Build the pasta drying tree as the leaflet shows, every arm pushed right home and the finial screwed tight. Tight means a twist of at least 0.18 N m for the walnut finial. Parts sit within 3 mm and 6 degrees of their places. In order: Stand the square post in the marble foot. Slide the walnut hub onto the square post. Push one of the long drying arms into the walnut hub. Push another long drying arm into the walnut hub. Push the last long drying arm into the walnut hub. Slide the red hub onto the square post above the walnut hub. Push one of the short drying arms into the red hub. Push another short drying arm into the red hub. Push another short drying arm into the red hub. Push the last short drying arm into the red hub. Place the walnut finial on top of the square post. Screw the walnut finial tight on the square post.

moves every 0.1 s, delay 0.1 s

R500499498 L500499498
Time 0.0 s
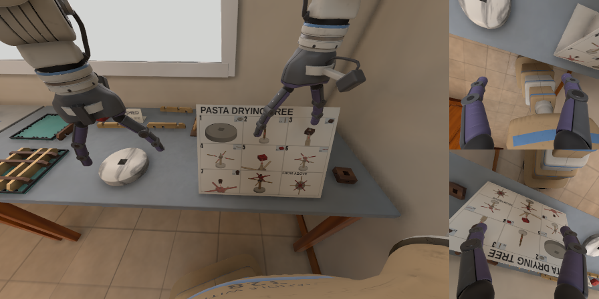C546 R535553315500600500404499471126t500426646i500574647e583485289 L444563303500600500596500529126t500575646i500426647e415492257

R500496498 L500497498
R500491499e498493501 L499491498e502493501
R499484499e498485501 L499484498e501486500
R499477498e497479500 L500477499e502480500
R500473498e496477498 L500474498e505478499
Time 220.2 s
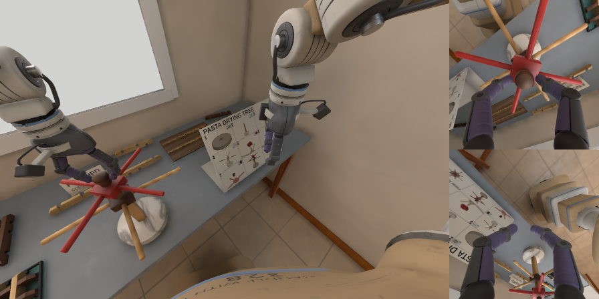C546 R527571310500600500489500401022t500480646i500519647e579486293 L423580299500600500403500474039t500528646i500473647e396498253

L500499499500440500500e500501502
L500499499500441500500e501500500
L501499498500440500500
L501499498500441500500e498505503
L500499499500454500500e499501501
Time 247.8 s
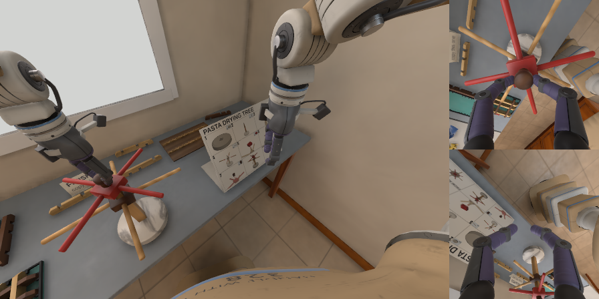C546 R527572310500600500489500401022t500480646i500519647e579486293 L423581300500600500593500462026t500521645i500478646e399493251

hold
hold
hold
L501499498500504500500
L501499498500506500500
L500499499500505500500
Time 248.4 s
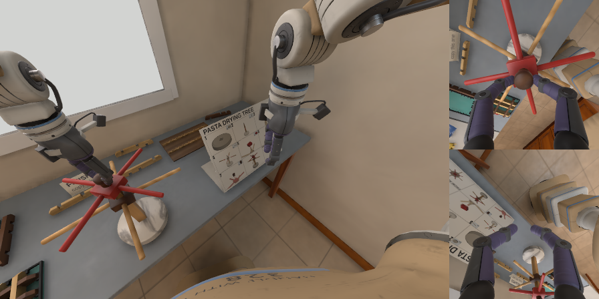C546 R527572310500600500489500401022t500480646i500519647e579486293 L423581299500600500593500463026t500521645i500478646e399493251

hold
hold
hold
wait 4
L500500499500497500500
L500500499500494500500
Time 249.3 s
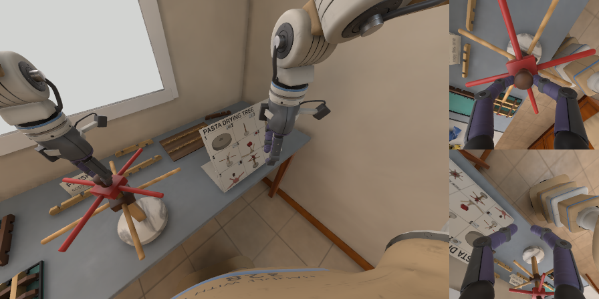C546 R527572310500600500489500401022t500480646i500519647e579486293 L423581300500600500592500460026t500521645i500478646e399493251

L500499499500494500500
L500499498500495500500
hold
hold
hold
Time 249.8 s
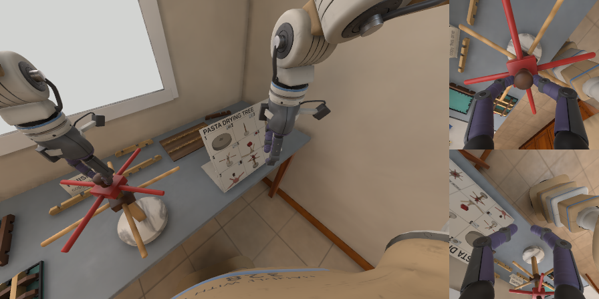C546 R527572310500600500489500401022t500480646i500519647e579486293 L422581299500600500595500469026t500521645i500478646e399493251

Lt500471485i500543475
Lt500486495i500522492
Lt500501500i500500501
Lt500503500i500498500
Lt500504500i500496500
Lt500507500i500492500
Lt500508500
L501499499t500505500
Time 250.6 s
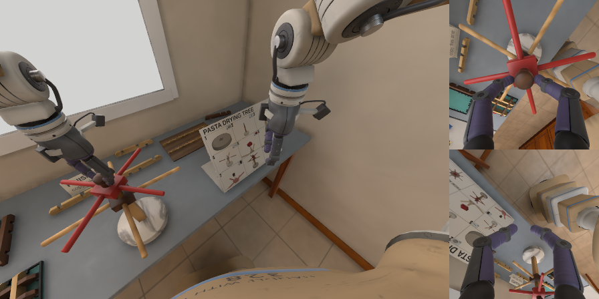C546 R527572310500600500489500401022t500480646i500519647e579486293 L422581299500600500595500469036t500526645i500474646e399493251

Lt500502501i500498500
L501492499
L500483498
L503472491
L507462481
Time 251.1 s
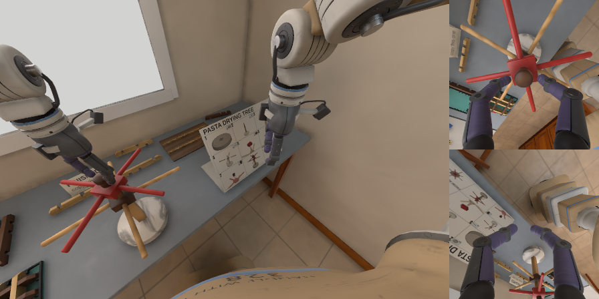C546 R527572310500600500489500401022t500480646i500519647e579486293 L423578299500600500595500469046t500532646i500469646e400492250

L512461470
L516467461
L515476464
L511484473
L506491484
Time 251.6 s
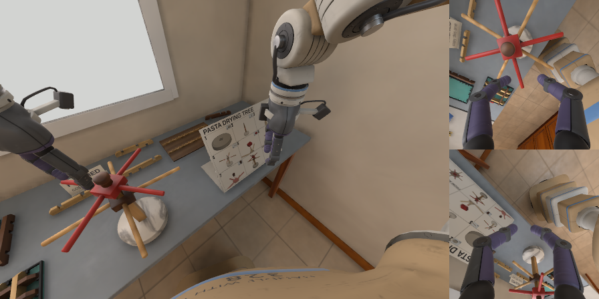C546 R527572310500600500489500401022t500480646i500519647e579486293 L428561285499600501595501469046t500532646i500469646e399483237

hold
hold
hold
hold
hold
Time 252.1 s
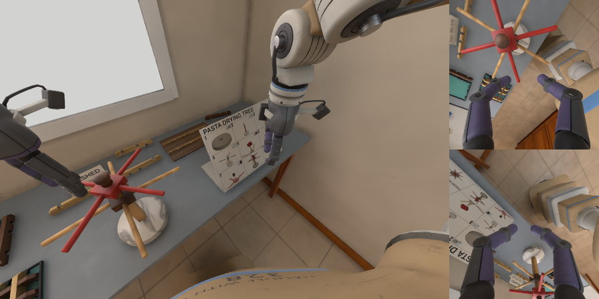C546 R527572311500600500489500401022t500480646i500519647e579486293 L430559281500600500595500469046t500532646i500469646e398482234

hold
hold
hold
hold
hold
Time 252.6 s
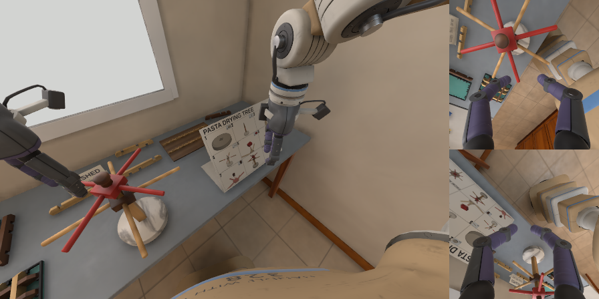C546 R527572311500600500489500401022t500480646i500519647e579486293 L430559281500600500595500469046t500532646i500469646e398482234

hold
hold
hold
hold
hold
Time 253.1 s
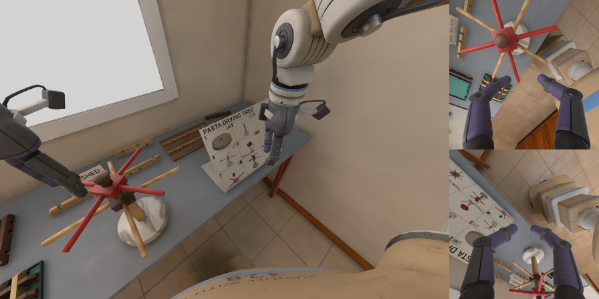C546 R527572311500600500489500401022t500480646i500519647e579486293 L430559281500600500595500469046t500532646i500469646e398482234

done
